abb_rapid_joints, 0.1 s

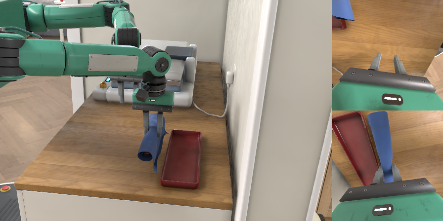R joints 100 34 -106 76 -80 81 130, 708 -237 83, 0 0 -100, -100 0 0, 25. L joints 95 12 -95 86 -86 86 -20, 593 -38 94, 1 0 -100, -100 7 -1, 38. Torso joints 533. Base. Camera 850 -1160 552, -10 91 -40, 99 13 3
T_ROB_R: MoveAbsJ [99.7,33.8,-106.4,75.7,-79.6,81.3,130.0], vmax, fine, tool0;
T_ROB_R: g_MoveTo 24.6;
T_ROB_L: MoveAbsJ [94.9,11.7,-94.7,86.1,-85.9,86.5,-20.1], vmax, fine, tool0;
T_ROB_L: g_MoveTo 37.8;
Set_torso [533.2];
Set_base [0.0,0.0,0.0];

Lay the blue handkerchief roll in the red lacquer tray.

T_ROB_R: MoveAbsJ [99.2,32.6,-106.1,72.8,-79.7,81.2,128.0], vmax, fine, tool0;
T_ROB_R: g_MoveTo 21.3;
T_ROB_L: MoveAbsJ [94.9,11.8,-94.7,86.2,-85.9,86.5,-20.0], vmax, fine, tool0;
Set_base [-0.1,0.0,0.0];
